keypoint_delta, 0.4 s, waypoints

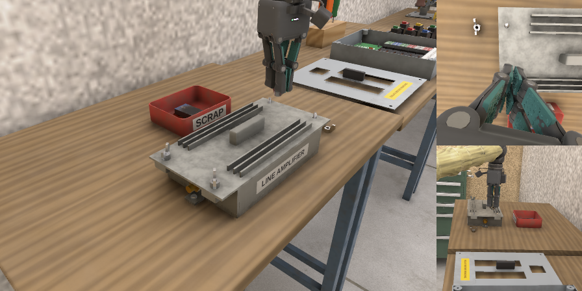R 114 238 625, 0 100 0, -85 0 -53, 3. Camera 352, -1 52 85, 100 1 0

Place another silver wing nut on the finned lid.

R489509518495501498502501503
